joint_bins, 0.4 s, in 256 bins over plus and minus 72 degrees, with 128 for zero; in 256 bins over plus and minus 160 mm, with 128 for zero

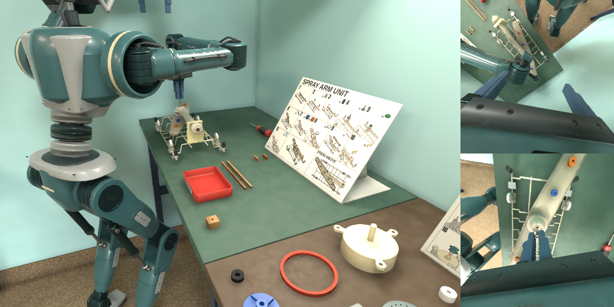R joints 92 31 -86 112 -87 94 8, 392 -77 170, 1 0 -100, 96 -29 1, 8. L joints 141 3 -93 65 -42 111 -109, 351 -27 493, 0 2 -100, -1 100 2, 110. Torso joints 388. Base. Camera -558 -864 466, 79 45 -42, 50 -87 0

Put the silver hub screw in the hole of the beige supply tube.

126 128 127 128 126 127 128 1 128 128 128 128 128 128 128 255 128 128 128 128
